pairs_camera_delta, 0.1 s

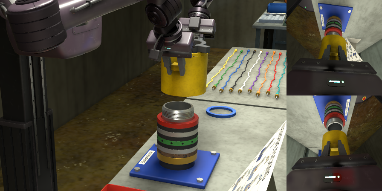R 87 -69 1127, 19 62 76, -94 -11 33, 24. L 146 -116 1280, -20 94 -26, 94 10 -33, 24. Camera 583, 0 -95 -30

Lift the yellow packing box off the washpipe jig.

R: position x=+25 y=-14 z=+37 rotation rx=+0.2 ry=-0.2 rz=-0.5 grip=-24 | L: position x=+26 y=-14 z=+38 rotation rx=-0.2 ry=-0.1 rz=-0.1 grip=-24
